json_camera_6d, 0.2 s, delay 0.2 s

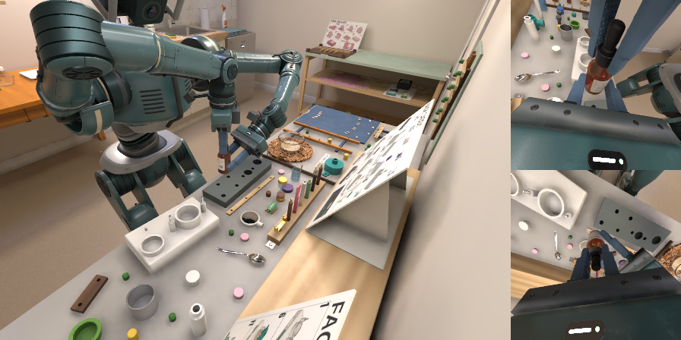R -88 -64 729, -5 81 58, -2 -58 81, 22. L -84 -20 767, -69 70 -20, -65 -47 59, 35. Base. Camera 605, 4 -81 -59
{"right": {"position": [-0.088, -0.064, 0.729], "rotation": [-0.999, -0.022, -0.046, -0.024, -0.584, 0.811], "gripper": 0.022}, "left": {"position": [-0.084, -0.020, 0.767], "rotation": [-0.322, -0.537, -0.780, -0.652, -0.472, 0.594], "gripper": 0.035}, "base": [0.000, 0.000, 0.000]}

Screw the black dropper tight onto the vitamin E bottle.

{"right": {"position": [-0.087, -0.065, 0.730], "rotation": [-0.658, -0.476, 0.584, 0.752, -0.362, 0.552], "gripper": 0.000}, "left": {"position": [-0.084, -0.020, 0.766], "rotation": [-0.333, -0.548, -0.768, -0.652, -0.454, 0.607], "gripper": 0.000}, "base": [0.000, 0.000, 0.000]}
